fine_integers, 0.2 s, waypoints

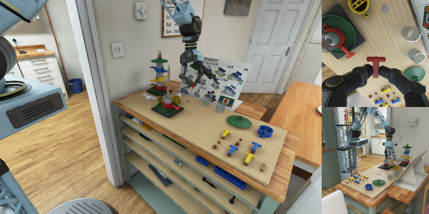R 689 -412 185, -6 -15 -99, 60 -80 8, 7, tips 0 -15 176, 30 124 157, 0 15 176, -30 124 157. Camera -103 -609 471, 79 38 -48, 44 -90 1
68862,-41188,18526,28650,9465,-1562,690,0,-1533,17564,3035,12436,15715,0,1487,17599,-3034,12448,15672

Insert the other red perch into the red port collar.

71668,-36971,19898,27633,11405,-1928,0,0,-775,17281,3034,12436,15781,0,217,17094,-3034,12453,15665
